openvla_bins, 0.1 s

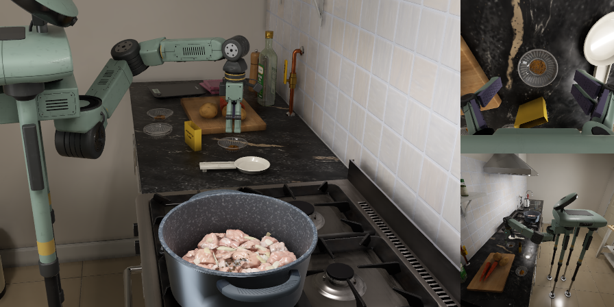R 11 -90 1772, -2 92 39, -3 39 -92, 120. Base. Camera 693, 2 -92 -39

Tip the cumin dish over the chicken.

128 132 130 128 128 128 255 128 128 128
